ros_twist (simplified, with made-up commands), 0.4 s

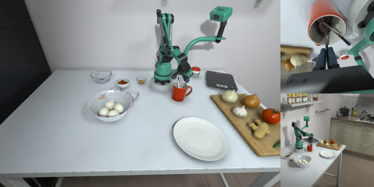R 148 80 122, -27 48 -84, -91 -41 6, 7. Camera 749 -352 513, -79 22 -58, 25 97 2

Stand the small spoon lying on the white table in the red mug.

twist: {linear: {x: 0.000, y: 0.000, z: 0.000}, angular: {x: 0.00, y: 0.00, z: 0.00}}
gripper: {position: 0.024}
